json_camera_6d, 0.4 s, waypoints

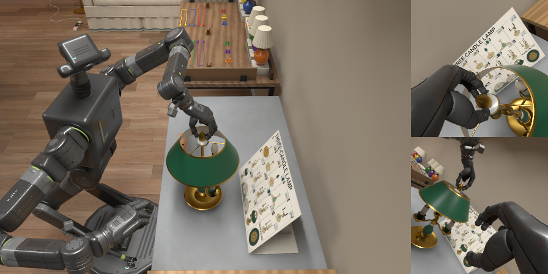R -191 243 992, 43 22 87, 51 -86 -3, 49, tips 15 15 124, 24 79 125, 6 78 125, -10 40 66, -22 39 60. L -12 -8 1210, 0 73 69, -100 -6 7, 25, tips 15 -27 124, 24 -67 126, 6 -67 124, -10 -43 56, -22 -42 51. Base. Camera 1197, 0 -73 -69
{"right": {"position": [-0.191, 0.243, 0.992], "rotation": [-0.744, -0.457, 0.488, 0.508, -0.861, -0.031], "gripper": 0.049, "thumb": [0.015, 0.015, 0.124], "index": [0.024, 0.079, 0.125], "middle": [0.006, 0.078, 0.125], "ring": [-0.010, 0.040, 0.066], "little": [-0.022, 0.039, 0.060]}, "left": {"position": [-0.012, -0.008, 1.210], "rotation": [-0.093, 0.683, -0.724, -0.996, -0.064, 0.067], "gripper": 0.025, "thumb": [0.015, -0.027, 0.124], "index": [0.024, -0.067, 0.126], "middle": [0.006, -0.067, 0.124], "ring": [-0.010, -0.043, 0.056], "little": [-0.022, -0.042, 0.051]}, "base": [0.000, 0.000, 0.000]}

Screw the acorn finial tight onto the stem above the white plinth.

{"right": {"position": [-0.191, 0.243, 0.992], "rotation": [-0.744, -0.457, 0.488, 0.508, -0.861, -0.031], "gripper": 0.049, "thumb": [0.015, 0.015, 0.124], "index": [0.024, 0.078, 0.125], "middle": [0.006, 0.078, 0.125], "ring": [-0.010, 0.040, 0.066], "little": [-0.021, 0.039, 0.060]}, "left": {"position": [-0.012, -0.007, 1.209], "rotation": [0.142, 0.681, -0.719, -0.990, 0.099, -0.101], "gripper": 0.026, "thumb": [0.016, -0.026, 0.124], "index": [0.024, -0.067, 0.126], "middle": [0.006, -0.067, 0.124], "ring": [-0.010, -0.042, 0.058], "little": [-0.022, -0.041, 0.053]}, "base": [0.000, 0.000, 0.000]}
